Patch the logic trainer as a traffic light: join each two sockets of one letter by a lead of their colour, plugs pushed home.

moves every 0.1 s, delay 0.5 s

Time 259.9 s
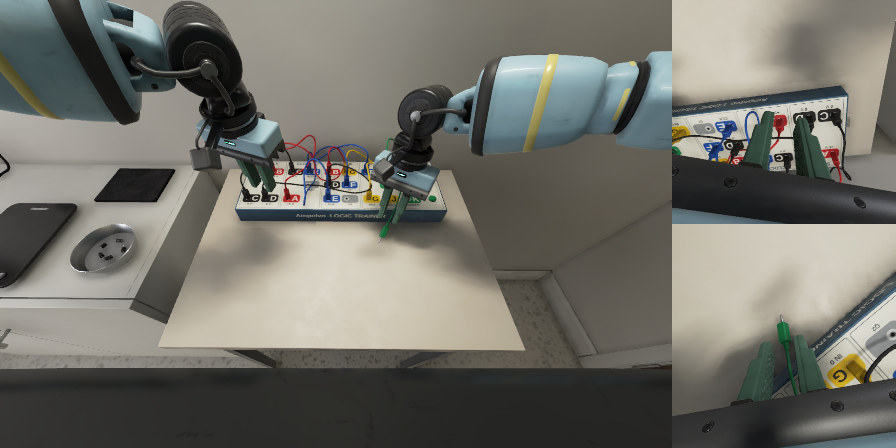C554 R525602328487597478415500552022e590525295 L461580330502600506407500536022e394514288 E500554

L455501475489492502500
L461501478491493502500
L473501485493496502500
L488500494
hold
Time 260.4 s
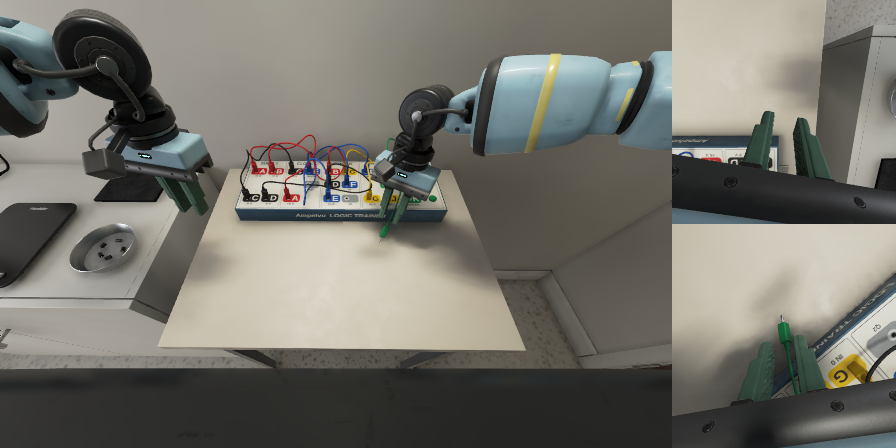C554 R525601328487597478415500552022e591525295 L434580315497599485402500521022e377515274 E500554

hold
L500500500500499500500
hold
hold
R500508500497500502500
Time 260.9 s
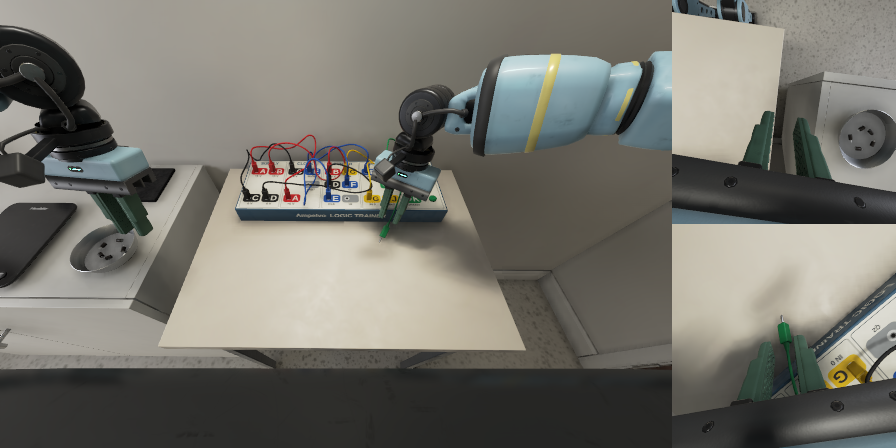C554 R525601328487597478415500552022e591525295 L417580305497596471401500512022e367520265 E500554

R499517499494500504500
R499521498493500504500
R498519497494500504500
R498516496496500502500e497509502
R498512496 Le501497500
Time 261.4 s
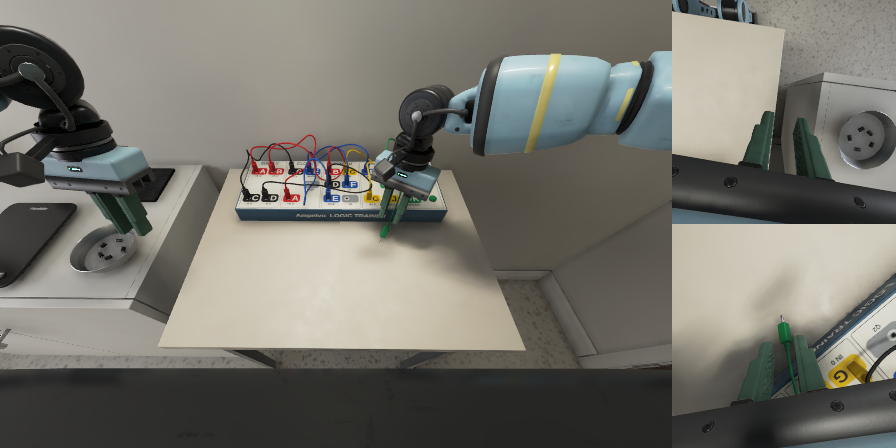C554 R525601328487597478415500552022e591525295 L417580305497596471401500511022e367520265 E500554

R498507497500500500500
R500503499
hold
R500499501500500500478
hold
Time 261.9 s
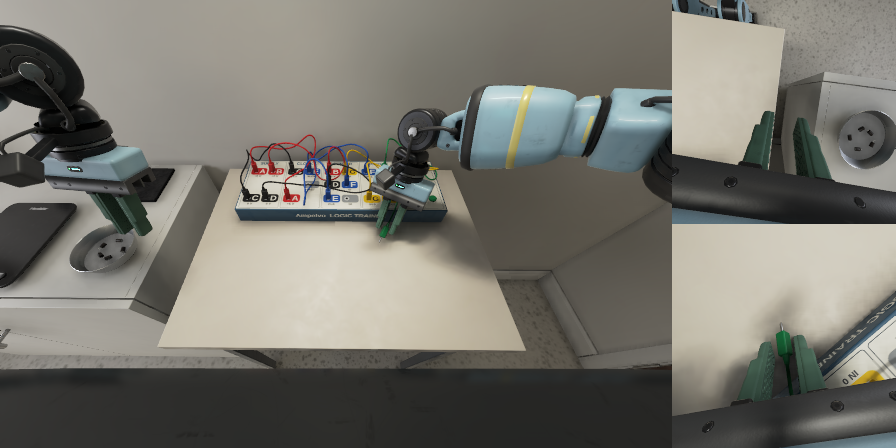C554 R524611327481593468415500552022e590533297 L417580305497596471401500511022e367520264 E500554

hold
hold
hold
hold
R500492500504499498500
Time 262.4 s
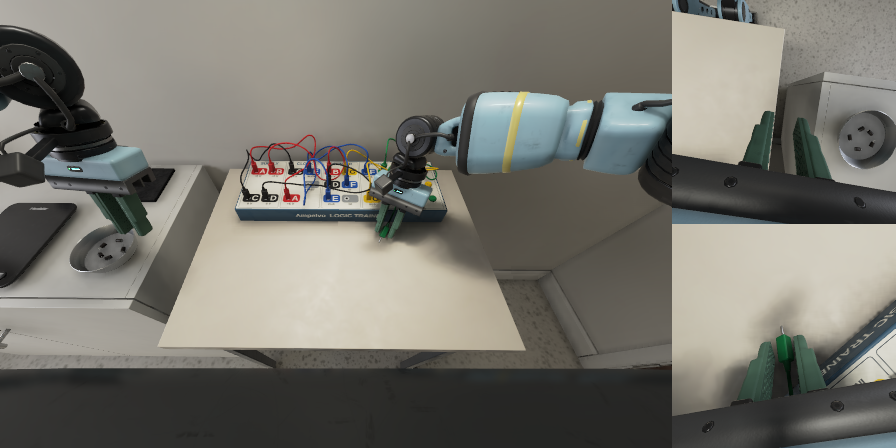C554 R524612326481593468415500552021e590534297 L417580305497596471401500511022e367519264 E500554

R501482501509498495500
R502475502512496493500
R502474502513493493500
R502473504513491493500
R504473506513491493500
R506474507514492494500
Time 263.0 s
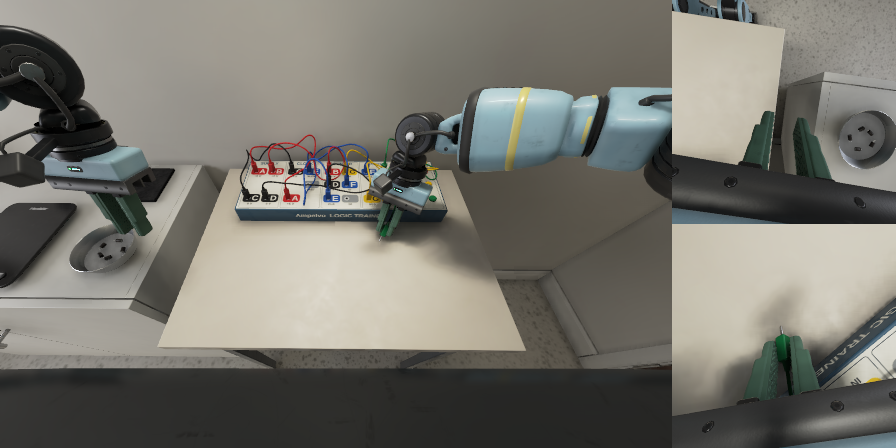C554 R524610326483594472414500552014e590532297 L417580305497596471401500511022e367519264 E500554

R507475509514492494500e502474490
R509477511514492494500e502476490
R511479513515491495500e504481490
R513482515515491496500e510486489
R515484517515492496500e514495491
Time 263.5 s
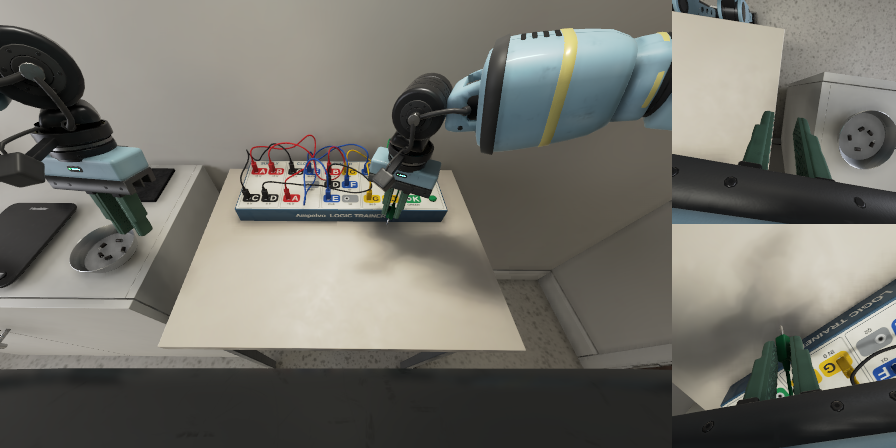C554 R526596328498600495408500539014e590518294 L417580305497596471401500511022e367519264 E500554

R516488518515492496500e518504493
R517494519515492497500e518505493
R515503518515491497500
R512513515515491498500e516514497
R508522509516492498500e518525500
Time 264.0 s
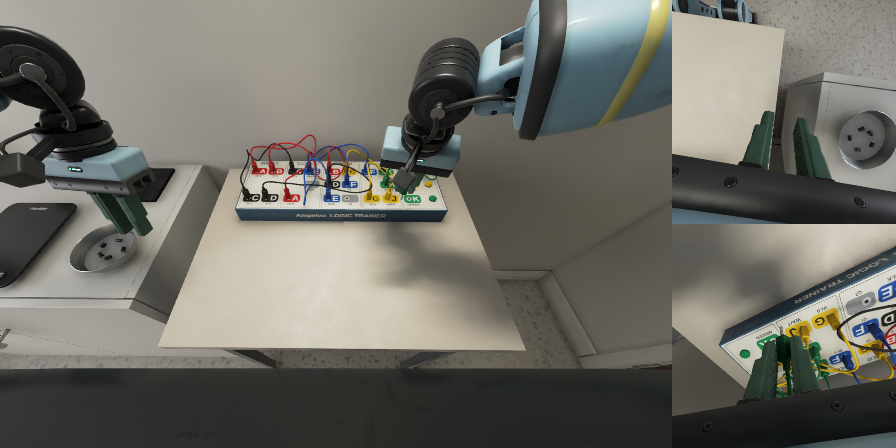C554 R532585335506597523403500524014e592507288 L417580305497596471401500511022e367519265 E500554

R504525504515492499500
R501524501513494499500
R500521500509497500500
R500513499505498500500
R500504500
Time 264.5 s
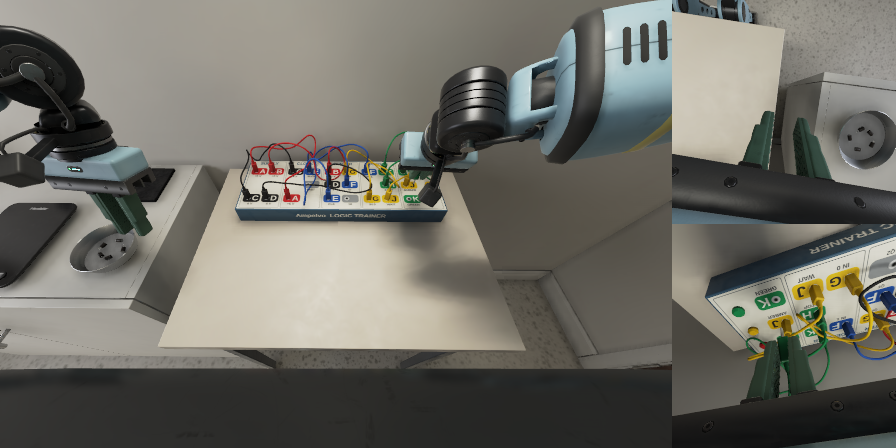C554 R540586344504586550400500508011e601510285 L417580305497596471401500511022e367519264 E500554

hold
hold
hold
hold
R500503499498500500500
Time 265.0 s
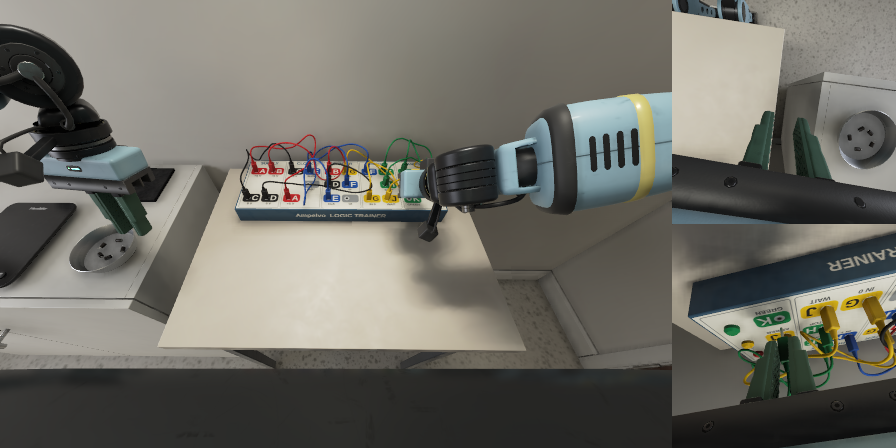C554 R540596345500576565400500501011e606521286 L417580305497596471401500511022e367519264 E500554

R500505498495500500500
R500507499
R500506500
R500506500
R500506500
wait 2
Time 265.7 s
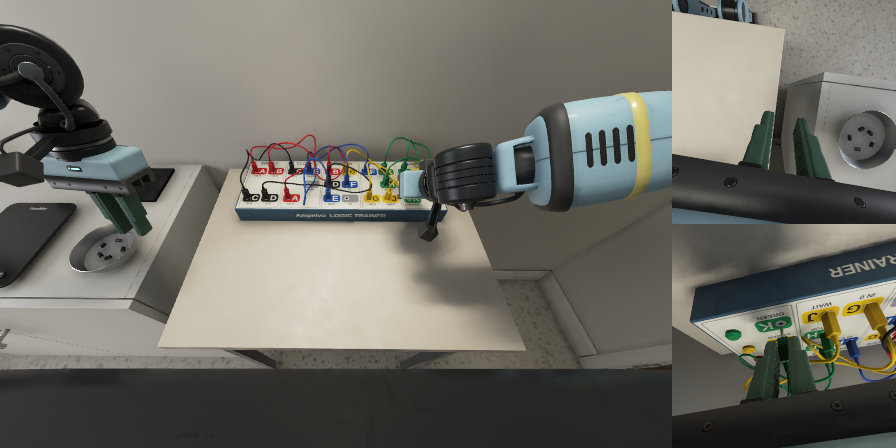C554 R540597344501579562400500501011e605521287 L417580305497596471401500511022e367519264 E500554

hold
R500507500499500500500
R500512501
R500514501499500500500
R500515501498500500500
R500514501
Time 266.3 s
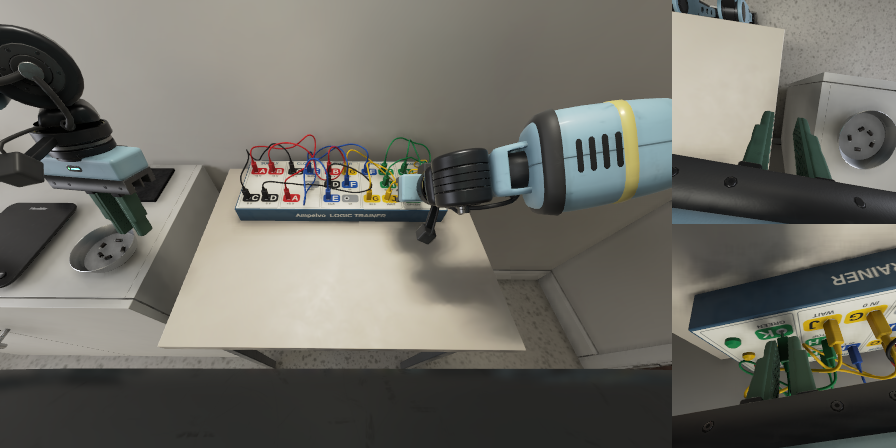C554 R540600344501579562400500501011e605522287 L417580305497596471401500511022e367519265 E500554

R500511501
R500506500498500500500
R500500500499500500500
R500499500e500494499
R500498500
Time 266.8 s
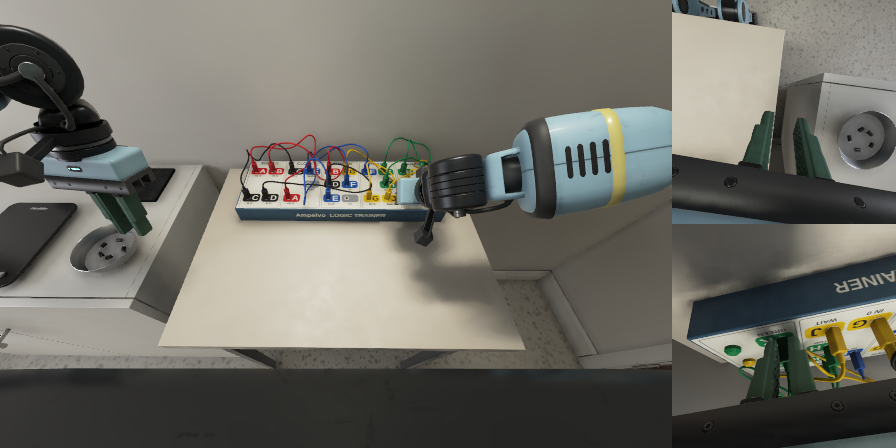C554 R540602345501579562400500501011e604524289 L417580305497596471401500511022e367520265 E500554

R500498500500500500500
hold
R500498500500500500511
hold
hold
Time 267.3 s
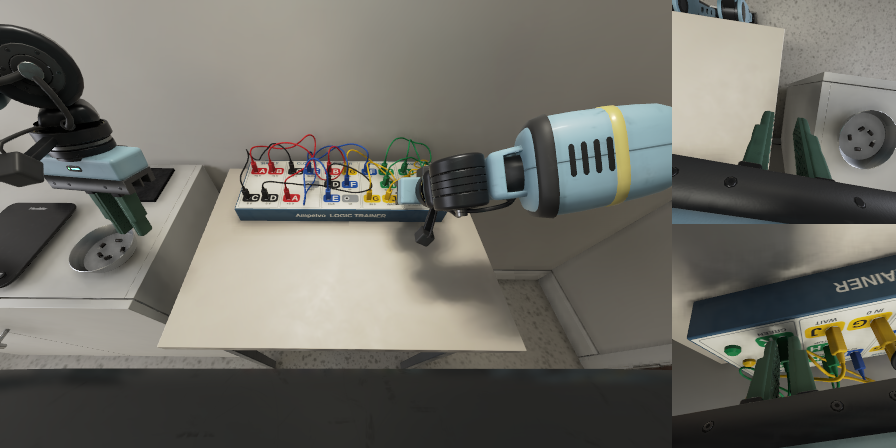C554 R540602344501579561400500501011e604523288 L417580305497596471401500511022e367519264 E500554

hold
R500499499
R500490493495500500500
R501479486490500500500
R505472479486499500500
R511471475483499500500
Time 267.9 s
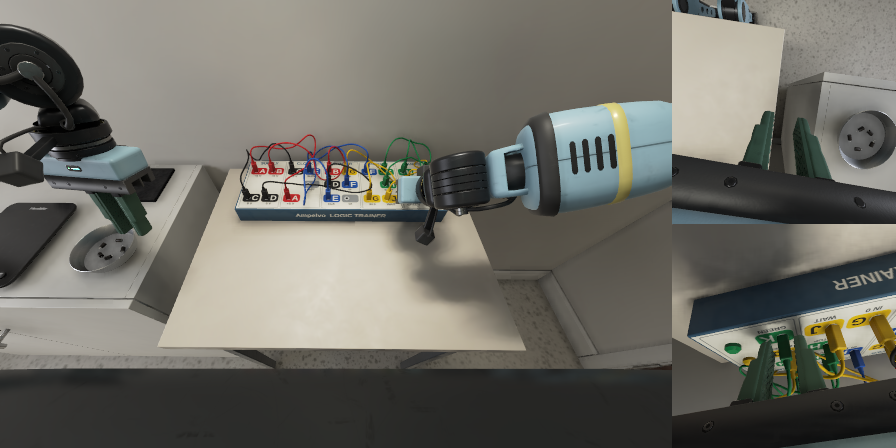C554 R540601344501579561400500501022e604523288 L417580305497596471401500511022e367519264 E500554

R517474473482499500500e522491480
R524479472482498500500e526501479
R530486473482498500500
R534491473482498500500
R536494474482499499500
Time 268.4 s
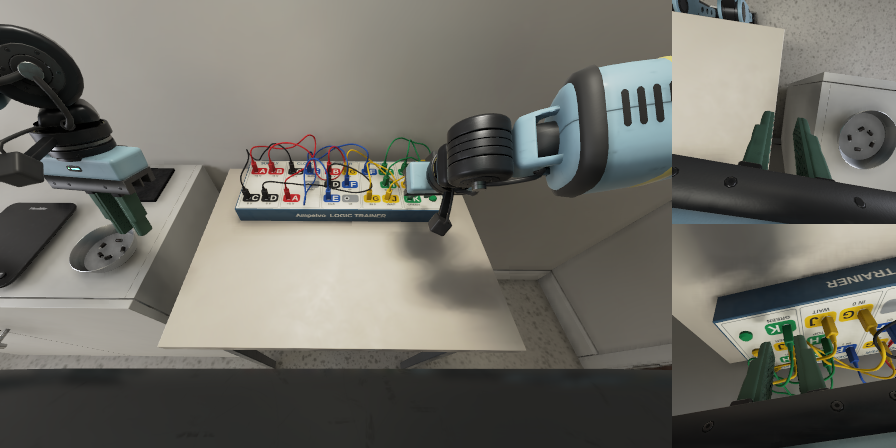C554 R542592337500588548400500500022e607516284 L417580305497596471401500511022e367519264 E500554

R537495475482499499500
R536496475482498499500
R537497475482498499500e516512484
R537497475482499498500e514513486
R536497476483499498500
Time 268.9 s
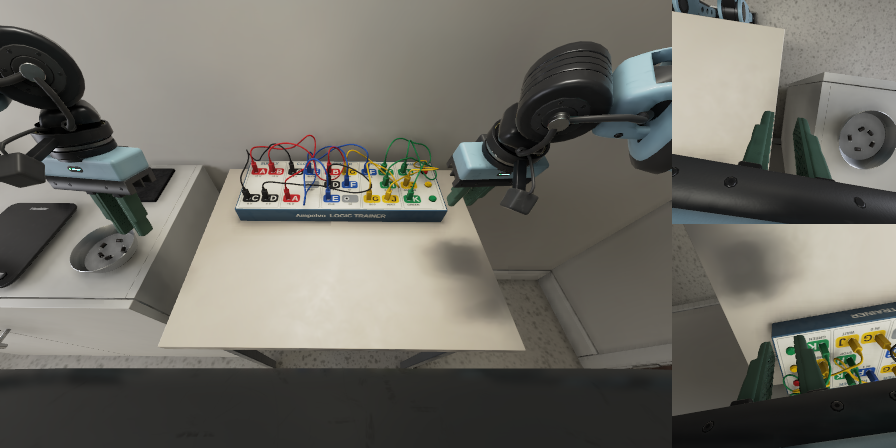C554 R556583323499599517400500496022e619515273 L417580305497596471401500511022e367519264 E500554

R531496479485498498500
R524497483488499499500
R513499491493500499500
R505500497
hold
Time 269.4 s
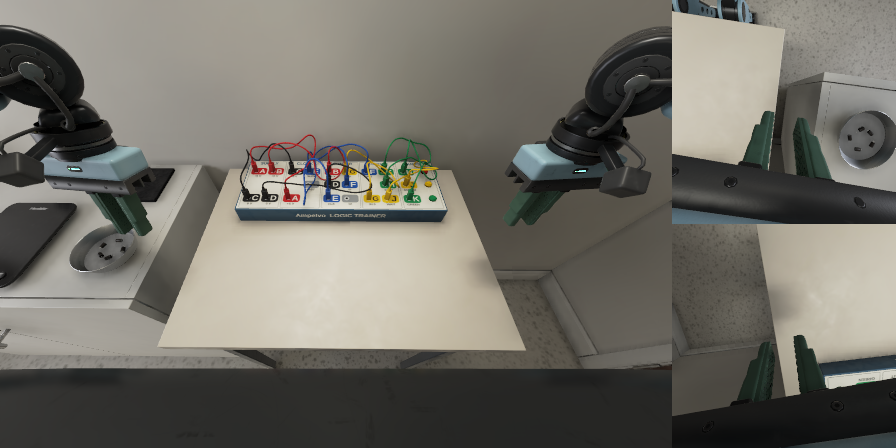C554 R576580309501599484400500493022e628520263 L417580305497596471401500511022e367519264 E500554

hold
hold
hold
hold
hold
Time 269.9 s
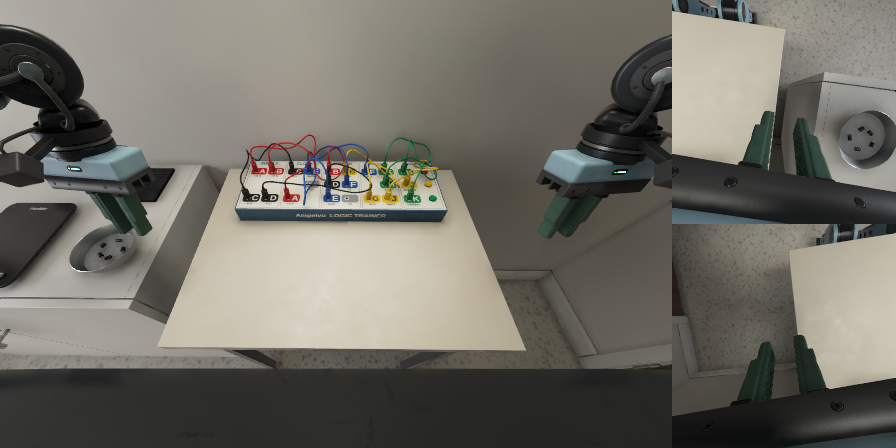C554 R584579303502596470400500491022e631523259 L417580305497596471401500511022e367519264 E500554

hold
hold
hold
hold
hold
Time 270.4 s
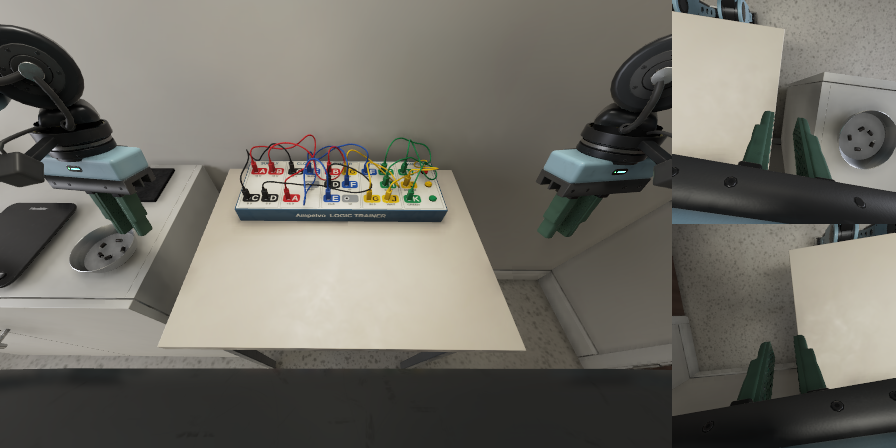C554 R584579303502596471400500491022e631523259 L417580305497596471401500511022e367519264 E500554

hold
hold
hold
hold
hold
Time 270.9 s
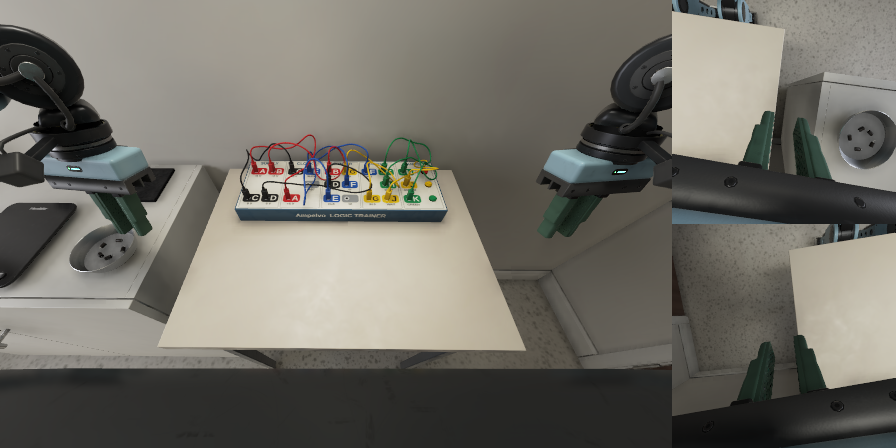C554 R584579303502596471400500491022e631523259 L417580305497596471401500511022e367519264 E500554

done
